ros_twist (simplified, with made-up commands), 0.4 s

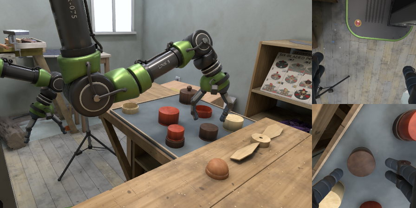R 501 -303 892, -1 1 -100, -68 73 1, 70, tips 0 -44 145, 12 43 146, -12 43 147. L 102 221 699, 0 0 -100, -100 0 0, 126, tips 0 75 145, 12 -74 147, -12 -74 147. Base. Camera -68 -714 1196, 59 72 -37, 78 -62 4

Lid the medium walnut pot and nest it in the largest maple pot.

right_twist: {linear: {x: 0.009, y: -0.004, z: -0.022}, angular: {x: 0.00, y: 0.00, z: 0.00}}
right_gripper: {position: 0.070}
right_thumb: {thumb_x: 0.000, thumb_y: 0.000, thumb_z: 0.000}
right_index: {index_x: 0.000, index_y: 0.000, index_z: 0.000}
right_middle: {middle_x: 0.000, middle_y: 0.000, middle_z: 0.000}
left_twist: {linear: {x: 0.000, y: 0.000, z: 0.000}, angular: {x: 0.00, y: 0.00, z: 0.00}}
left_gripper: {position: 0.126}
left_thumb: {thumb_x: 0.000, thumb_y: 0.000, thumb_z: 0.000}
left_index: {index_x: 0.000, index_y: 0.000, index_z: 0.000}
left_middle: {middle_x: 0.000, middle_y: 0.000, middle_z: 0.000}
cmd_vel: {linear: {x: 0.000, y: 0.000}, angular: {z: 0.000}}
